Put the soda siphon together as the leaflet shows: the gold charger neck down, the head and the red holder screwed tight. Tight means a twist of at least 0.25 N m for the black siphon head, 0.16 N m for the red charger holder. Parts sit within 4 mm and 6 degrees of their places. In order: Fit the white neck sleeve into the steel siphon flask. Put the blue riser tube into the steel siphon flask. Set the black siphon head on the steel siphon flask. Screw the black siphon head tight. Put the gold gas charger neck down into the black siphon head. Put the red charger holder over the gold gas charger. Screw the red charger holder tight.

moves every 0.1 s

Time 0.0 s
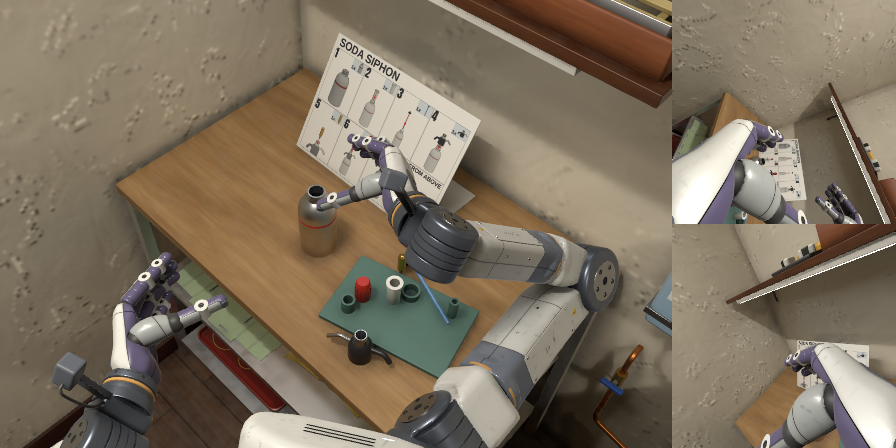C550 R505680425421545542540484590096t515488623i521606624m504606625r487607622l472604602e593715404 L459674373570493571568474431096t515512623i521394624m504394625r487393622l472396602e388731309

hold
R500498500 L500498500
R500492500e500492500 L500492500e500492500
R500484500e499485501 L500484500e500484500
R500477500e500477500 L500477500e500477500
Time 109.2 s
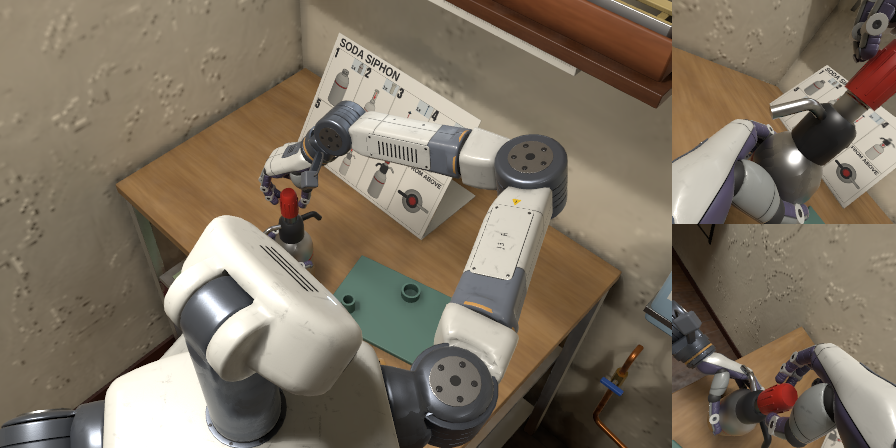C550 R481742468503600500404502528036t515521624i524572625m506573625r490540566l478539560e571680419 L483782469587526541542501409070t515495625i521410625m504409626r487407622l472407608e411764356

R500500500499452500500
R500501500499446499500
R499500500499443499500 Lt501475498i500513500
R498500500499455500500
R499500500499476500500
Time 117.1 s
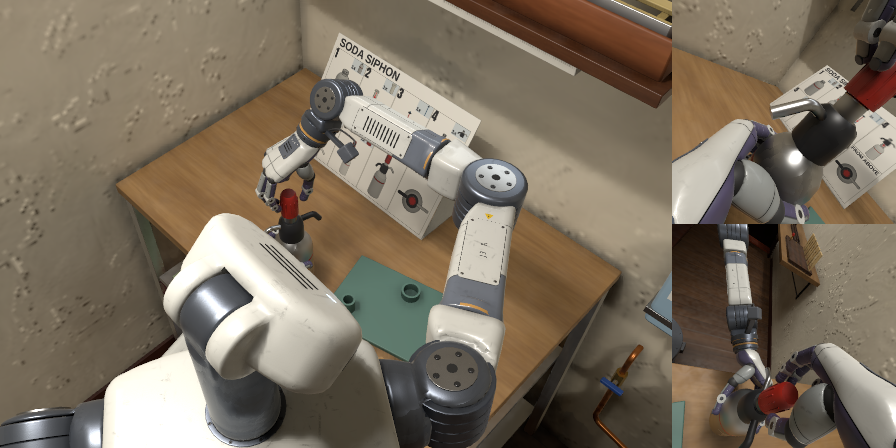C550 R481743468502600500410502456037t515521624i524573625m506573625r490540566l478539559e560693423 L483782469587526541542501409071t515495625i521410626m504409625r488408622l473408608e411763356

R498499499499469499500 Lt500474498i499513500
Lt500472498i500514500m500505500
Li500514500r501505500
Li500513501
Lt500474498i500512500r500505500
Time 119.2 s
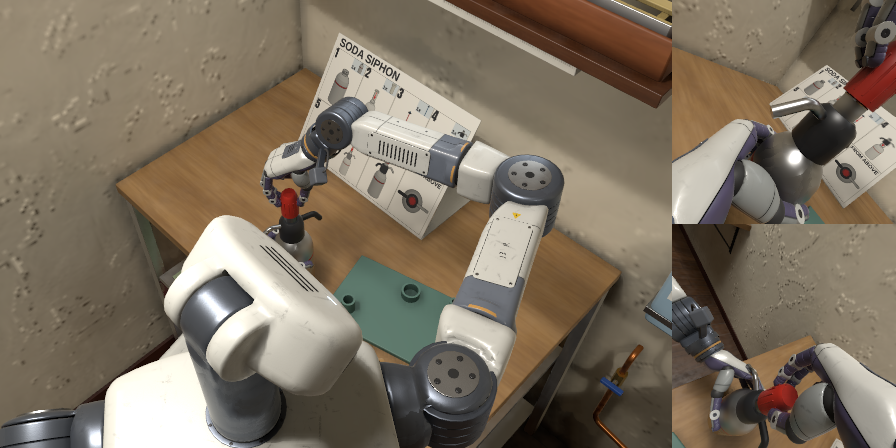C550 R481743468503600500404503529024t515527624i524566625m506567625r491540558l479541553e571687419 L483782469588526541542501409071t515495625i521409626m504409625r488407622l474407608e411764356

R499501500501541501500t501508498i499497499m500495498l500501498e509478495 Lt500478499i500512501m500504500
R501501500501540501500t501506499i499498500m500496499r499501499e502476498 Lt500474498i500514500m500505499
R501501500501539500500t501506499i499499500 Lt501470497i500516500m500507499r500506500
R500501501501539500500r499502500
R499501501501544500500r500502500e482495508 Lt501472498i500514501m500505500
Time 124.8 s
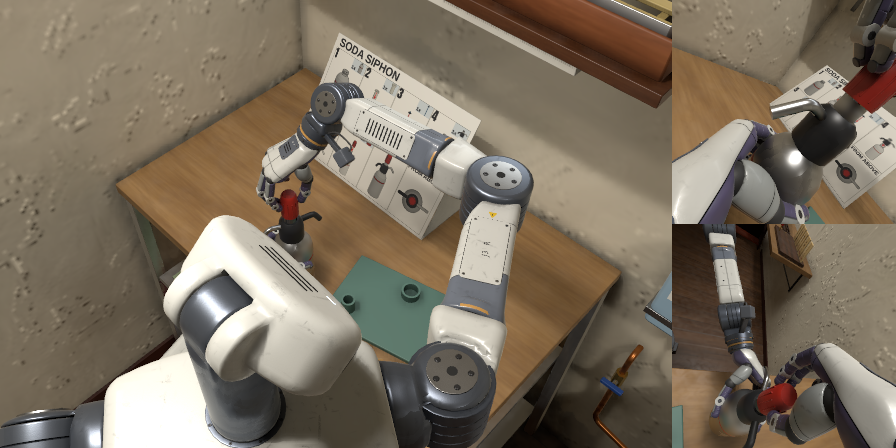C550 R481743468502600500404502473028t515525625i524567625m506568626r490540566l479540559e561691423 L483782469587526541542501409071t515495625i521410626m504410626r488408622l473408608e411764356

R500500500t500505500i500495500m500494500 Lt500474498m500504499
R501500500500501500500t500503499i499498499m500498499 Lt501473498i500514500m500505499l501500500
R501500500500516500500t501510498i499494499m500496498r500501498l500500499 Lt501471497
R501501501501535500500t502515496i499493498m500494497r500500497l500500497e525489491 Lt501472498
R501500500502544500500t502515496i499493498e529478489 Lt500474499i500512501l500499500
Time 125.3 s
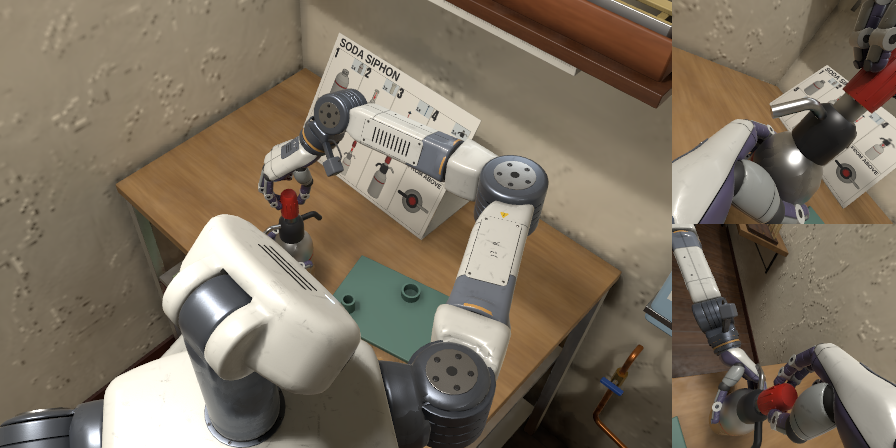C550 R481743468503600500400503503024t514527624i524566625m506567625r491540563l479540557e566690421 L483782469588526541542501409070t515495625i521410625m504409625r488408622l474408608e411763356

R500500499502544501500t502516495i499492497m500493497r500500497l501500498 Lt500477499i500511501m500504500
R499500500501541501500t503518494i498490497m500491496r500500497l501501498e513474493 Lt500479499i500510501r500504500l500499500
R499500500501539501500t503518495l500501498 Lt501476499i500513501
R500500500501538501500t503514496i498492498m500493497r499500497l500500498e502487498 Lt501474498
R500500500501539501500t503512497i499493498m500494498l500500498 Ll499500500
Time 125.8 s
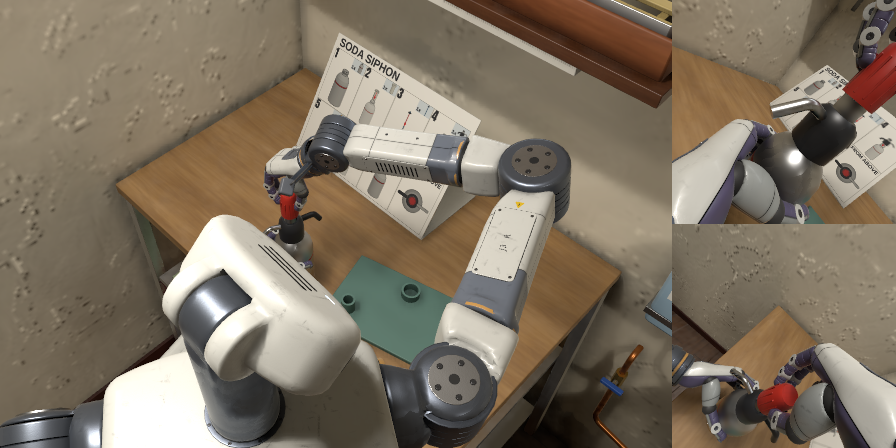C550 R481744468502600500425501566024t514527624i524566625m506567625r490540559l479540554e572679418 L483782469588526541542501409071t515495625i521409626m504409625r488407622l474407608e411763356

R500500500501542500500r500501497l500500498 Lt501473498i499514500m500505499l499504502
R500500501501546500500t502513497r500501498l500501498
R499500501501549500500t502515496i498491498m499493497 Lr500505500l500501501
R499500501501552500500t502517495i498490498m499492497r500501499l500501499 Lt501475498m500505500
R500500500501552500500t503518495m500491497l500501499e459501514 Lt501476499i500512501l500499500
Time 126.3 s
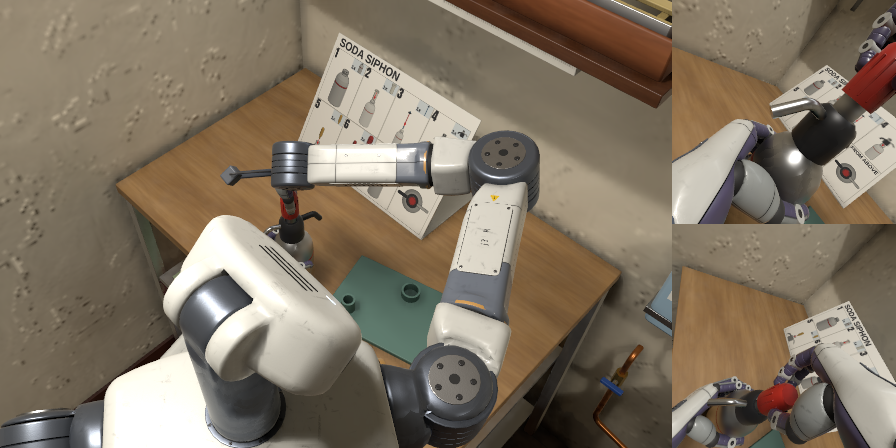C550 R481744468502600500498500600024t514527624i524566625m506566625r490541557l478542552e563679422 L483782469588526541542501409070t515495625i521410625m504409625r488407622l473408608e411763356

R500500500502553500500r500501499 Lt500478499i500511501m500504500
R500500500502553500500i498490497r499502499e453503511 Lt500479499l500501500
R499500500501551500500 Lt500478499l501500500
R500500500500545500500e459506506 Lt500477499i500512501
R501500500500539499500e462495503
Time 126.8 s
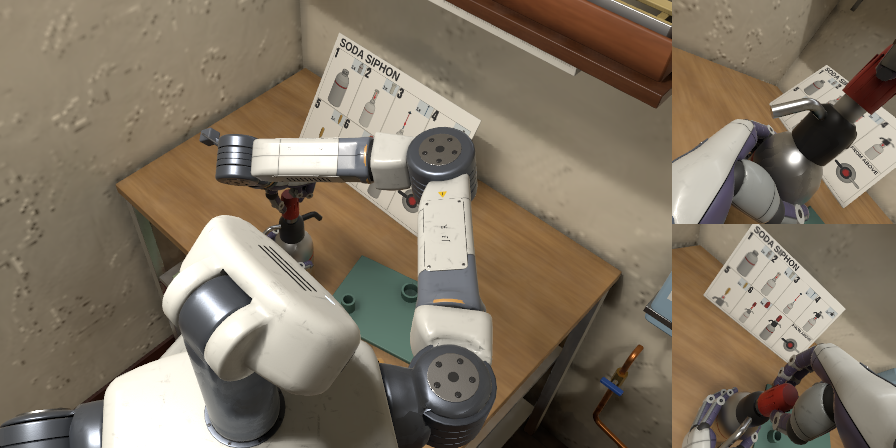C550 R481744468502600500573499568023t511527624i524565625m507567625r490543556l478542551e542681427 L483782469588526540542501409071t515495625i521409626m504409625r488407622l473407608e411764356

R501500500500535499500t507518495e466491501
R500500500501532500500 Lt501475499i500513501m500505500l499499500
R500500500501520500500t512518495m499490496 Lt502474498i499514500
Lt502472498
Lt502471497i499515500r500505500
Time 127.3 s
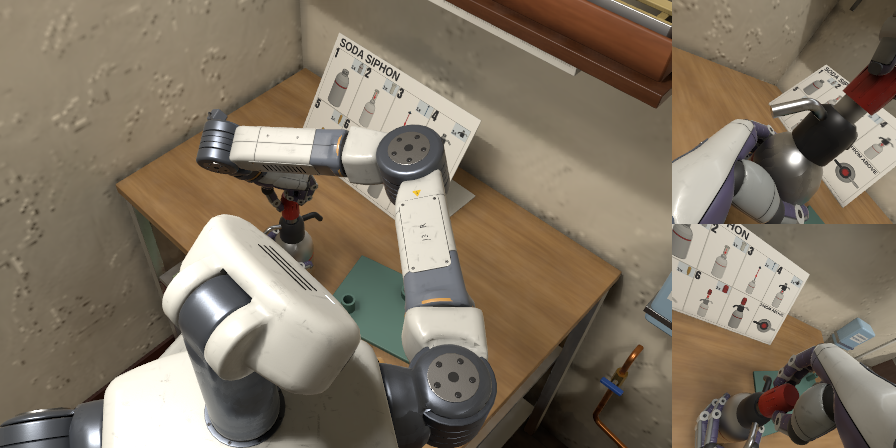C550 R481744468502600501592498539023t509528623i524564625m507567625r490543556l478542551e531680427 L483782469588526540541501409070t515495625i521410626m504409626r488407622l473407608e411763356

Rt514518495 Lt502472498i500513501
Lt502475499i500512501
R500500500500508500500t515522493i498490497m499488495e494495499 Lt502476499i499511501m500504500
R500500500500520500500e484493498 Li499512501
R500500500500521500500t515523493i497489497 Lt502473498i499514500m500505499
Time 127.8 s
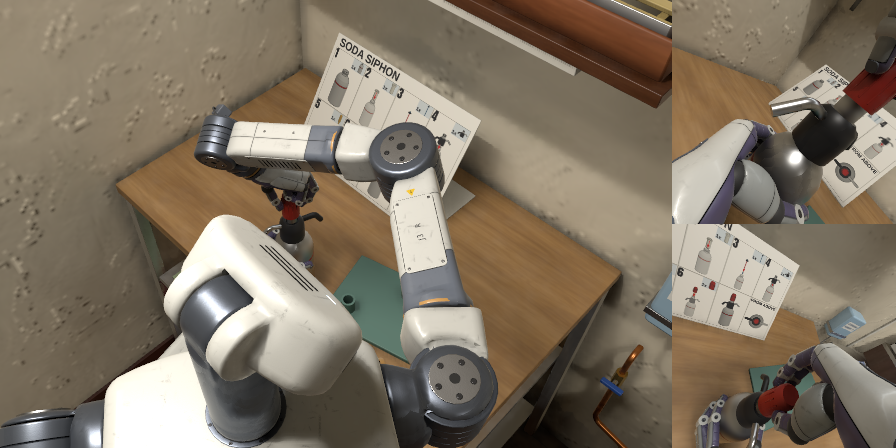C550 R481744468502600500597498525022t510528623i525565625m506566625r490543556l478542551e529679426 L483782469588526540541501409071t515495625i521409626m504409626r488407622l473407608e411763356

R500500499500513500500 Lt502471497i499515500m500506499
Rt515523492i497488496m499492497 Ll500502501
Lt501473498l500501500
Lt501475499i500513501m500505500l500499500
R500500501500500500500t511516495i498490497m500495498 Lt501483500i500509501m500503500r500504500l500499500
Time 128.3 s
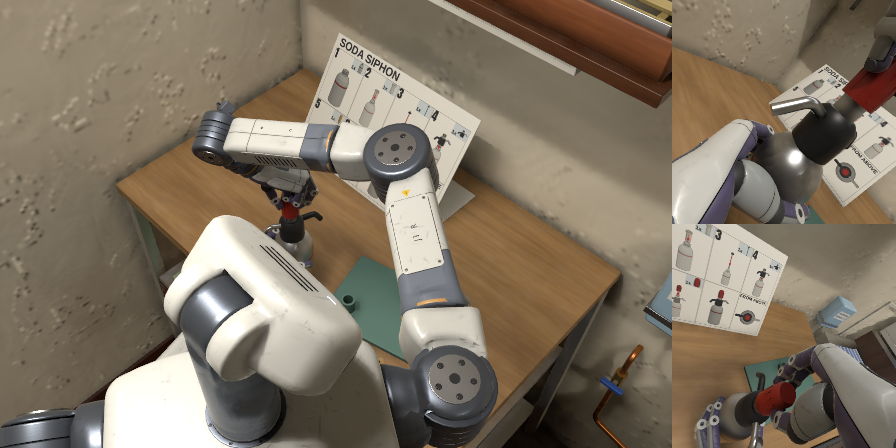C550 R481744468502600500598498519021t511528623i525566625m505564624r490543556l478542551e527679426 L483782469588526540541501409070t516495625i521409626m504409625r488407622l473407608e410763357

R500500501500498500500t503504499i499497499m500499499 L499500500500499500500t500495500i500503500m500501500r500501500
R500500501500495500500t500498500i500501500m500501500 Lt500501500i500499500m500499500r500499500l500499500
R500500500500493500500t500497500i500504500m500504500 L500500499t500503500i500497500m500497500r500496500l500497499
R500497500500494500500t501495500i500506500m500506500 Lt500505500i500495500m500494500r500494500l500496498
R500485500500496500500t503482500i499517500m501518501r500499502l500500503 L500500500499499500500t499516498i500487498m500486500r500488500l499489495
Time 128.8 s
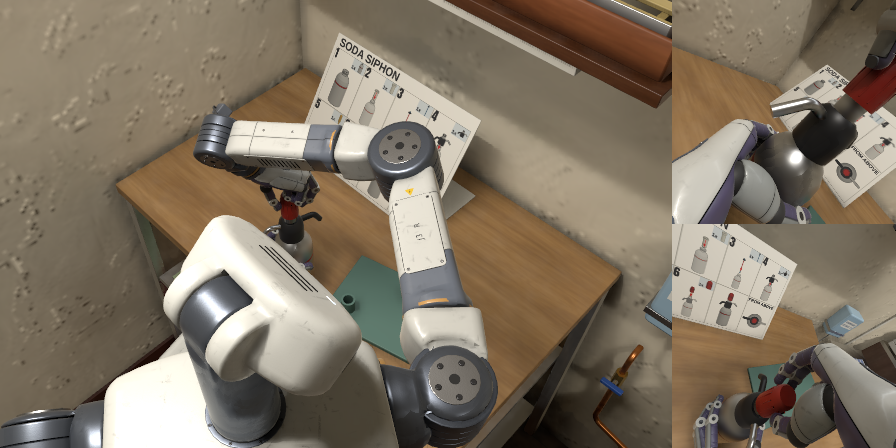C550 R481743468502600500596498528033t511522624i525572625m505569624r490543556l478542551e528678426 L483782469588526540542501409082t516501625i521404625m504404626r488402622l473404607e411763356

R501473499500498500500t505481500m501516501r500498506l501498505e503477497 Lt499515498r500490500l499492496
R503469492500496500500t503489501r500499504l501497506e507467495 Lt500509498i500493499l499493496
R507473483500493500500t502498501r500499506l500499503e514463493 L497498498l499496498
R511482471499488500500r500499505l500500502e521462491 L484494491501500500500t500499500
R515490464499485500500t500502500m500501500r500498503l500500502e526464489 L469491485
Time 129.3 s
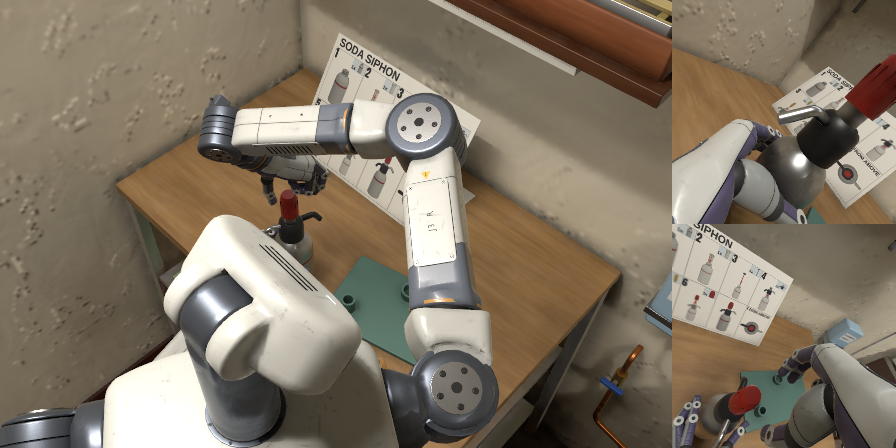C550 R485731460502600501591498540060t515508625i524585625m506583625r490540565l478540557e534663424 L479781467587527541542501409096t515513623i521394624m504394626r488393622l472396602e408764355

R516494460499483499500r500500502e529472489 L458488481
R515494461499484499500e529481491 L455486480
R514495465499485500500l501500501e526488492 L458488482
R511496473499488500500 L467490486
R507498485499493500500l501499501 L482495492
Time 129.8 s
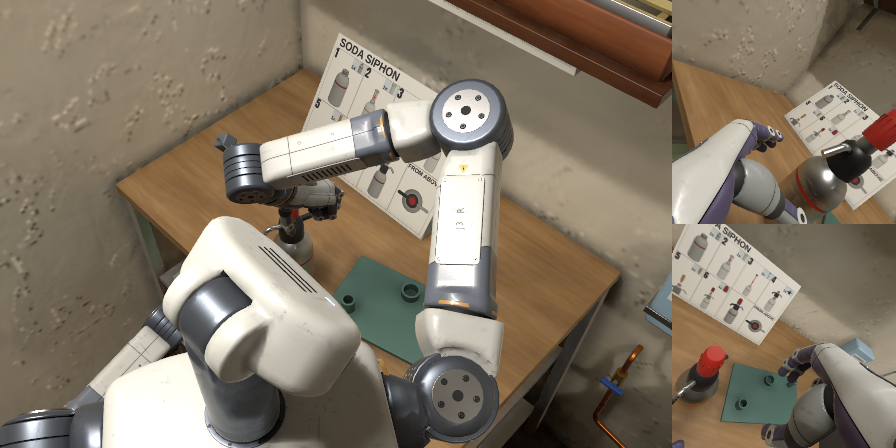C550 R492728443502600501579498562059t515510624i524585625m506584625r490540566l479540559e547653419 L460775458587527541542501409096t515512623i521394624m504394626r488393622l472395602e388760346

hold
hold
hold
hold
R500500499
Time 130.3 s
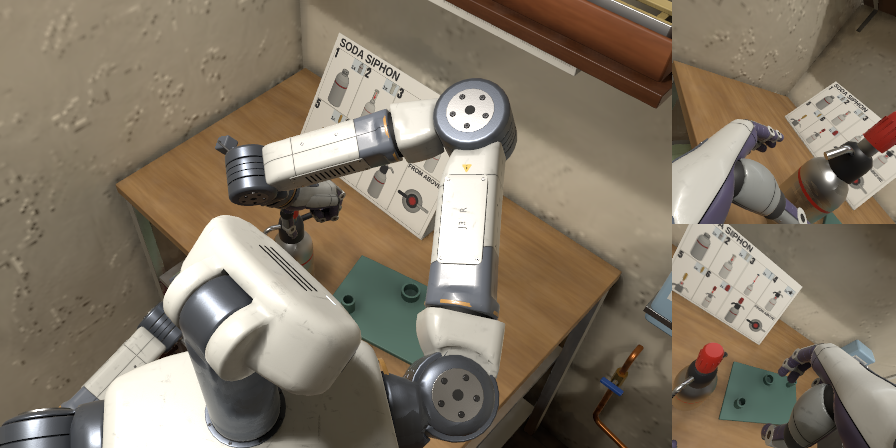C550 R492728443502600500578498562059t515510624i524585625m506584625r490540566l479539560e548653419 L459775458587526541542501409096t515512623i521394624m504394626r488393622l472395602e386759345

hold
hold
hold
hold
hold
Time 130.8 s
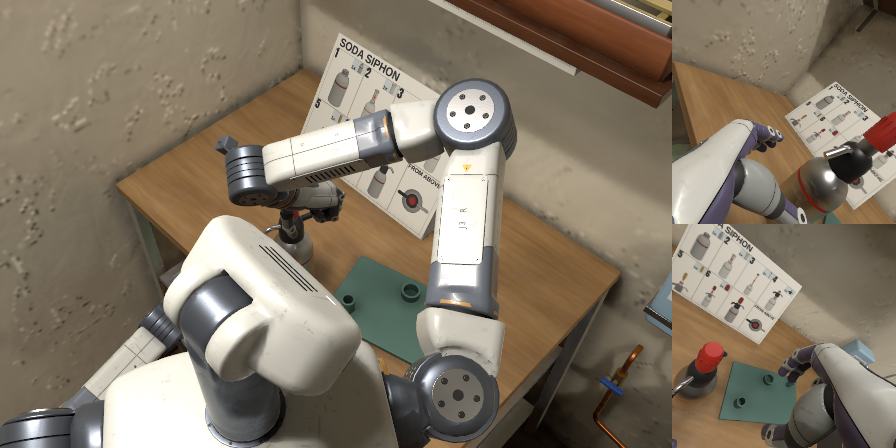C550 R492728442502600500578498562059t515510624i524585625m506584625r490540566l479539560e548653419 L459775458587526541542501409096t515512623i521394624m504394626r488393622l472395602e386759345

hold
hold
hold
hold
hold
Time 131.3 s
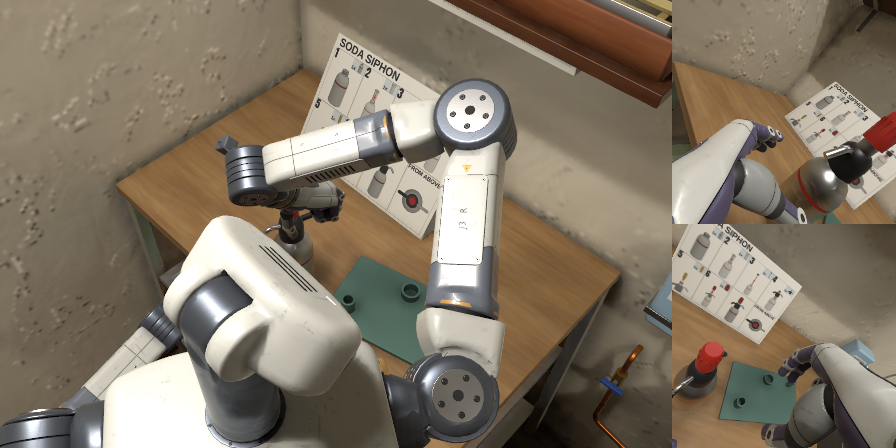C550 R492728442502600500578498562059t515510624i524585625m506584625r490540566l479539560e548653419 L459775458587526541542501409096t515512623i521394624m504394626r488393622l472395602e386759345

done
